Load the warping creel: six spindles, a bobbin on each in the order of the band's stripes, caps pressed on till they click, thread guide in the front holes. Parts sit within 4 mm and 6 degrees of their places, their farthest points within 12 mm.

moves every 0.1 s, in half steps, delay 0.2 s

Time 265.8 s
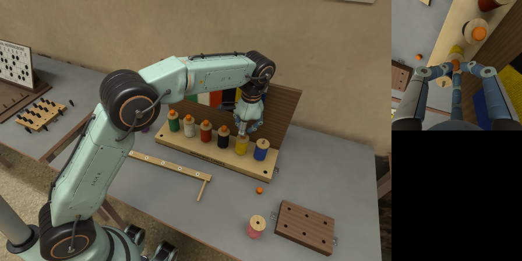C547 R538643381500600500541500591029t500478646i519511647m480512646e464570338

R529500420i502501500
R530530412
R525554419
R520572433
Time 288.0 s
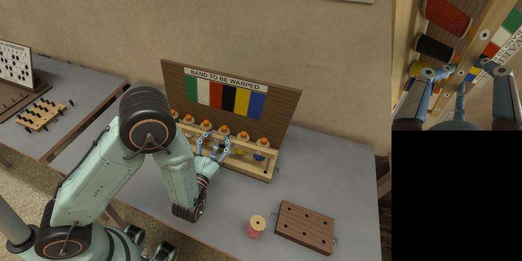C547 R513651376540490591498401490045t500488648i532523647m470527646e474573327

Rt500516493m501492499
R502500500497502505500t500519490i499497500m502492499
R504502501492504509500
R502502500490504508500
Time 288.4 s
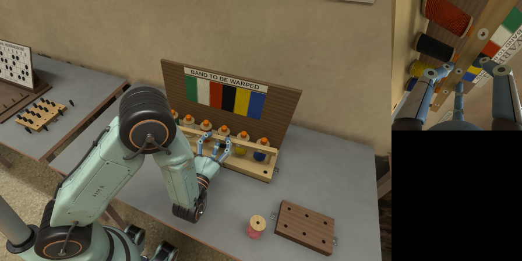C547 R514651375540491591499400490045t500487650i532522647m469525646e473572326

R502500498491504506500
Rt500505496
hold
Rt500506495
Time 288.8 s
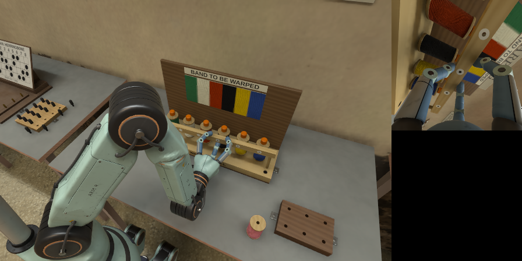C547 R514652376543499590503400497046t500488649i533523648m469527646e469569326

Rt500512493
R500500500500502502500t500518490
R500500498495502503500t500519490
R499498496493504503500
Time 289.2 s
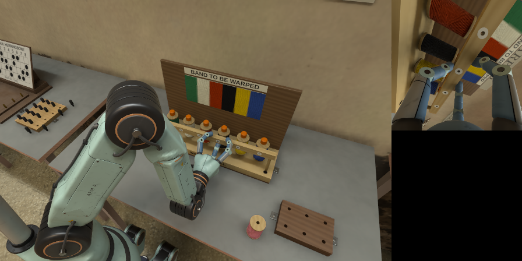C547 R514652376543499590504400497045t500486648i532521648m469525646e469569326

hold
R500500498500500502500
R502504498501500504500
R504506499501500504500
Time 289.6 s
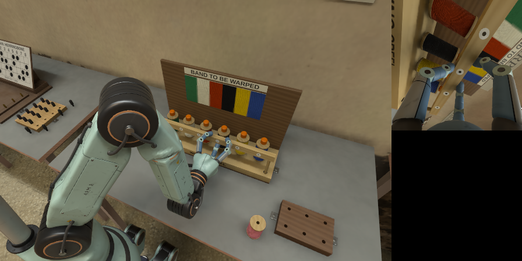C547 R514652375545502589505400500045t500488647i532522648m470527646e467567326

R502504498
hold
hold
Rt500507499
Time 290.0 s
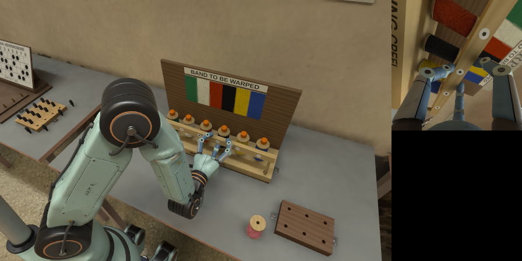C547 R514653375545503589506400500045t500488647i532523648m470527646e468567326

Rt500508500
R502500500504498501500
R502500500504498499500t500512497
R502500502506498499500t500517492
R502500502506496499500t500518490
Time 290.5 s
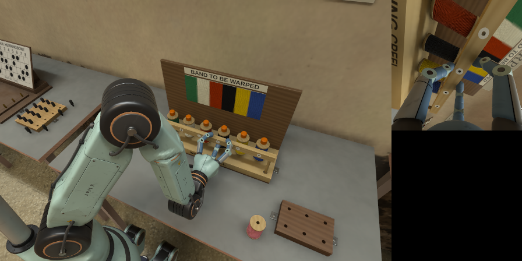C547 R514653375544501590506400499045t500486651i532522648m470525646e469568326

hold
R502500500504498499500
hold
hold
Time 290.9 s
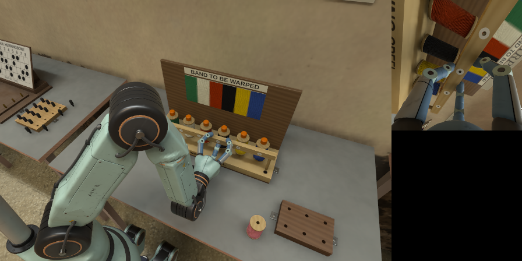C547 R514653375542499591505400496045t500488649i533523648m470527646e471570326

R500500498498502502500
R500500498495502503500
hold
hold
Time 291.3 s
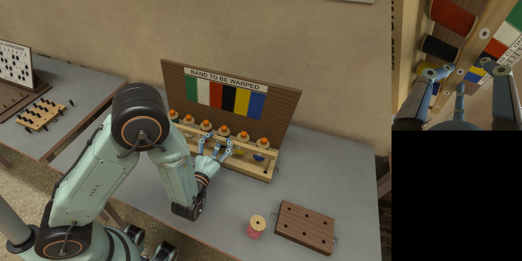C547 R514653375543499590505400496045t500489649i533523648m470527646e470570326

R500500498
hold
hold
R498498498500502500500
R499498496
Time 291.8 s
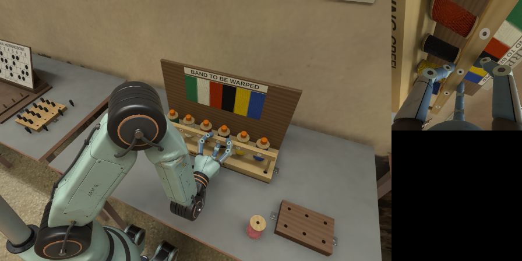C547 R514653375543500590505400497045t500489649i533523648m470527646e470569326

hold
R500500498
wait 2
R502504498502500502500
R502508498501500504500
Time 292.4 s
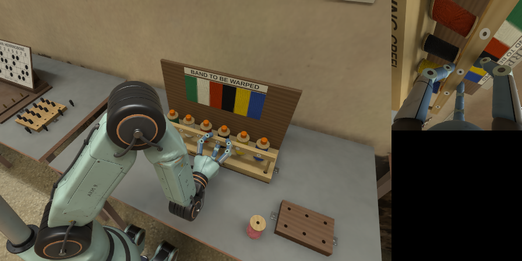C547 R514653375544500590505400497045t500489649i532523648m470527646e470569326

R502510500
R500510500
Rt500505497
Rt500507495
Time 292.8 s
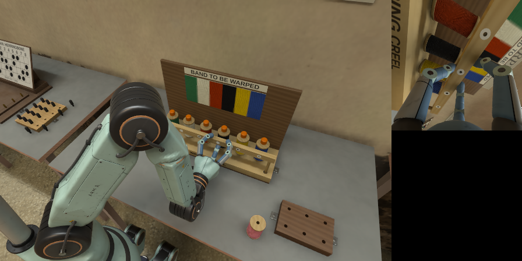C547 R514655375544500590506400497045t500489649i532524648m470528646e472571326

Rt500508494
Rt500513492
R500502500t500518490
R502508500499500504500
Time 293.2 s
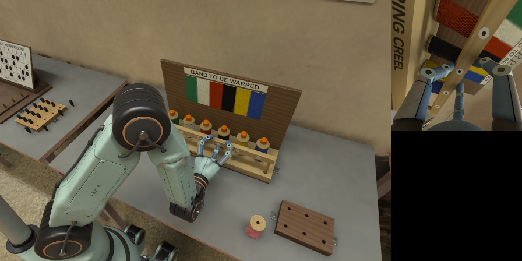C547 R514655375544500590506400497045t500487648i532522648m470526646e472571326

R502514502
R502518502499500504500
R500520500
R500516500
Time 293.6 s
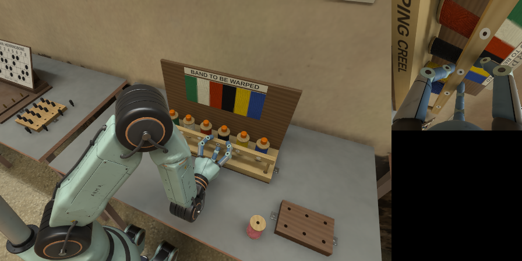C547 R515658375544501590508400497045t500489647i533523648m471528646e473572327

R500512500
R500510498
R500510498
hold
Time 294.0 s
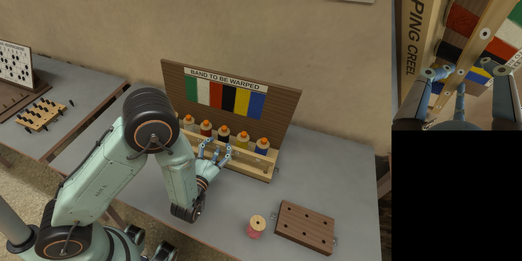C547 R515661375544501590508400497045t500490646i533524648m471529646e476575328

Rt500503501
Rt500504501m500489500
Rt500506500
R500504500t500496500i510506500m490506500
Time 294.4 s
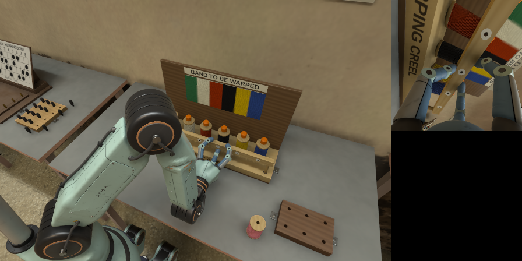C547 R514661375544501590508400497046t500490648i533525648m471530646e476575328

Rt500494499i512507501m488507501
Ri512507500m488506501
Rt500494499i512507500m487506500
Rt500494498i509504499m487504499
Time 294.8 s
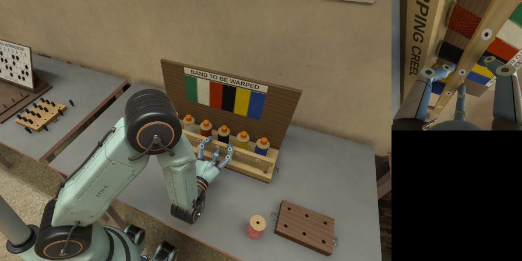C547 R515662375544501590509400497066t500485648i544531648m460536647e476576328

Rt500492499i507501499m490498500
Ri504498499m494494500
Rt500497500i502497499m497494500
Rm498494500
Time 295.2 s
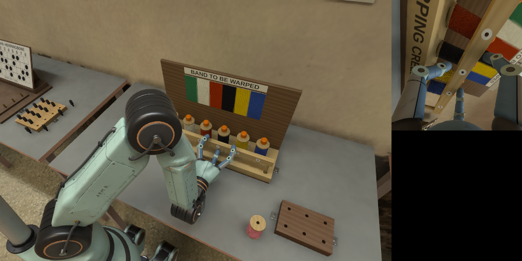C547 R514661375544501590509400497082t500477646i552533648m449536647e476576328

Rm497491500
Rm497491500
Rm498490500
Rm498490500
hold
R500498500498500498500m499490501
R503494496497500495500
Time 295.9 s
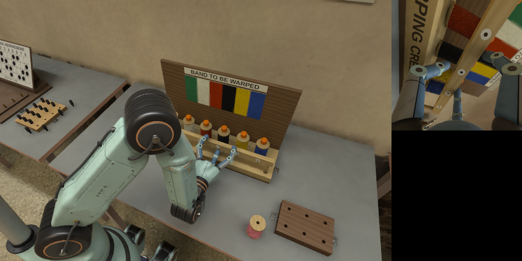C547 R514661375544501590507400498081t500477646i553531647m447532646e476575328

R506494473
R509496447m500497500
R512488429m501502499
R513478427m501506499
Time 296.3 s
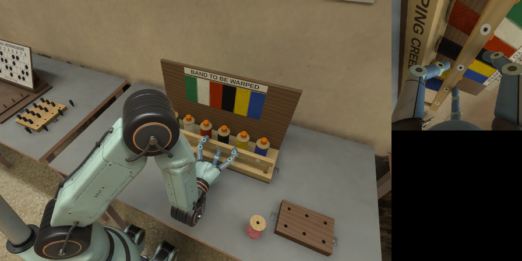C547 R516660368544502590505400499079t500477646i553531647m446524647e476574323

R507482455
R501494486m499503500
hold
hold
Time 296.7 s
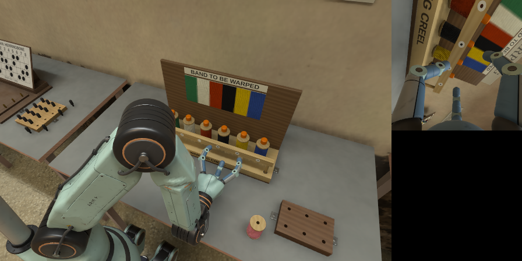C547 R517657359544502590506400499081t500477646i553531647m447530647e476571316

R504470478t500485501i489493500m511494500
R507442456t500463501i500499500m501500500
R505438454i503501500m498502500
R503450464t500475499
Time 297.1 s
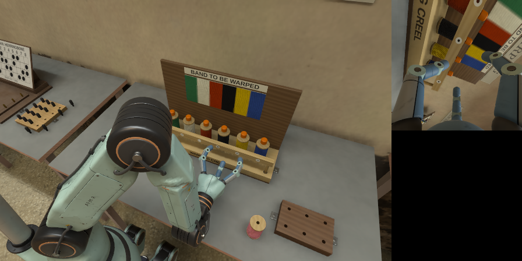C547 R518651355544502590506400499082t500462648i548528647m452527647e471567312

R504472480
hold
Rm499500500
hold
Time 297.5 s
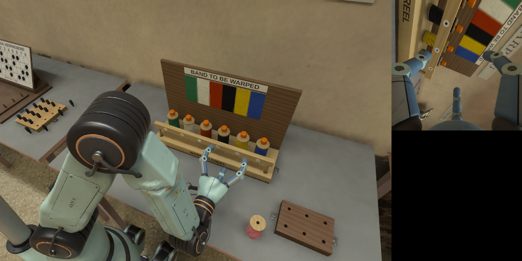C547 R518644350544502590506400499108t500438647i554531647m447531647e466562309

hold
hold
hold
hold
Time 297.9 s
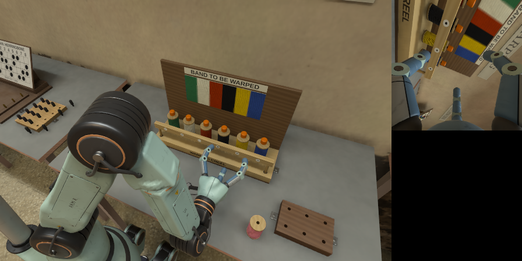C547 R518644350544502590506400499108t500438647i554531647m446531647e466562309

hold
hold
hold
hold
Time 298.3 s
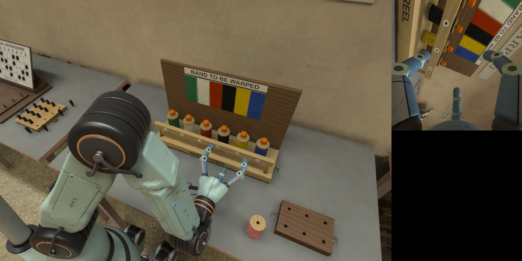C547 R518644350544502590506400499108t500438647i554531647m446531647e466562309

done
